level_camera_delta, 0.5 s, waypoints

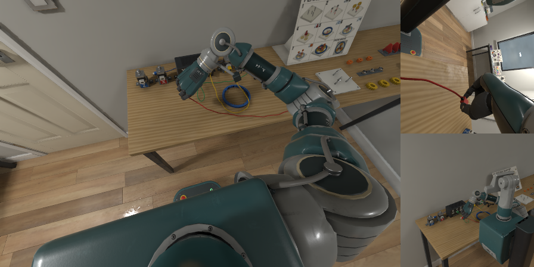R -61 419 364, -43 86 28, -54 0 -84, 4, tips 15 33 124, 16 58 126, 7 45 63, -10 43 56, -22 41 51. Base. Camera 563, 0 91 42, 100 0 0

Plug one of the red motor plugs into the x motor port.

R440510558501546500496t503520493i503480492m500500500r500500500l500500501 B500500500
